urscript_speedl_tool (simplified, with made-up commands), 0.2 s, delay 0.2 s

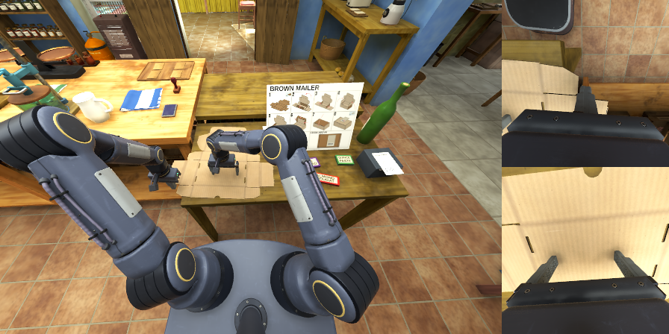R -126 690 460, 0 100 1, -100 0 3, 109. L -360 686 380, 0 100 0, -100 0 3, 0. Base. Head 2 54. Camera 705, 0 81 58, 100 0 0

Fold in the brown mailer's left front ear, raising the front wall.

right: speedl(in_tool([0.000, 0.000, 0.000, 0.00, 0.00, 0.00]), a=5)
right: rq_move(0)
left: speedl(in_tool([0.001, -0.036, -0.004, 0.00, 0.00, 0.00]), a=5)
left: rq_move(255)
set_base([0.000, 0.000, 0.00])
set_head([0.00, 0.00])
